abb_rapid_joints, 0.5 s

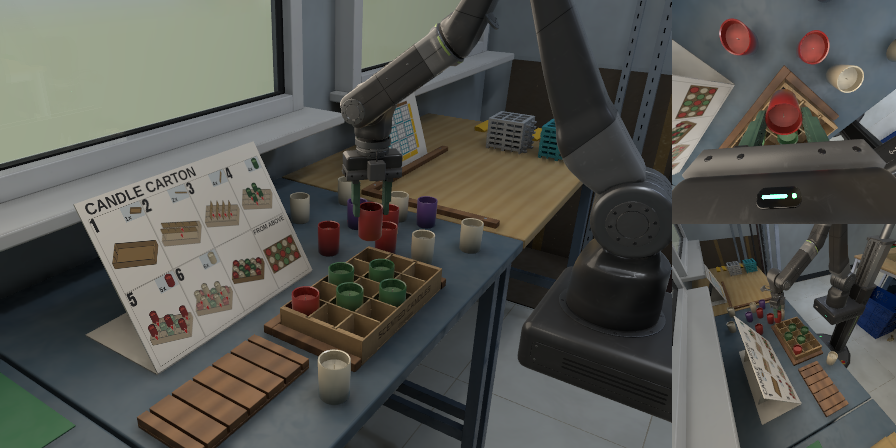R joints -10 37 92 0 52 54, 535 12 149, 0 -1 -100, -69 -72 0, 49. Torso joints 482. Base. Camera -53 966 625, 53 -74 -41, -81 -58 1
MoveAbsJ [-9.5,36.9,91.6,-0.4,51.5,53.8], vmax, fine, tool0;
g_MoveTo 49.4;
Set_torso [481.6];
Set_base [0.0,0.0,0.0];

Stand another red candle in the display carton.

MoveAbsJ [-11.3,35.6,93.8,-0.1,50.8,55.4], vmax, fine, tool0;
g_MoveTo 40.0;
Set_base [0.0,-0.2,0.0];
